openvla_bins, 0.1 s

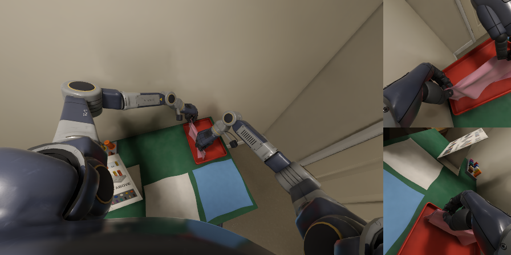R 67 111 698, 0 55 83, -97 21 -15, 0, tips 17 51 120, 22 62 126, 4 58 125, -13 53 122, -28 55 109. L -2 -41 780, 1 56 83, -94 28 -18, 1, tips 16 -41 124, 22 -56 126, 4 -56 126, -12 -49 121, -28 -51 109. Base. Head 12 56. Camera 755, 0 -56 -83

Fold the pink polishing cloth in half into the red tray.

126 128 128 128 128 128 0 128 128 128 128 128 128 128 128 128 128 128 128 128 128 128 128 128 128 128 128 128 0 128 128 128 128 128 128 128 128 128 128 128 128 128 128 128 128 128 128 128 128
